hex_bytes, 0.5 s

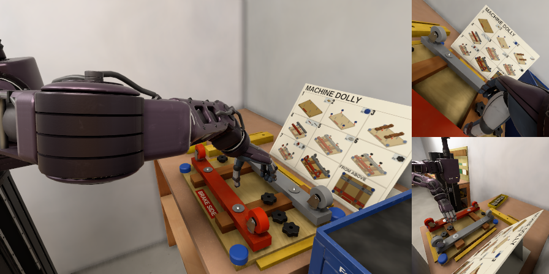R 88 333 484, -1 100 4, 92 0 39, 63, tips 13 2 104, 18 76 106, 3 77 106, -11 77 102, -24 78 90. Base. Camera 435, -3 41 91, 100 7 0

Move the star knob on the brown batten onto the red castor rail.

6C49158ED8017AA847391800800800800800800800800800800800800800800800800800800
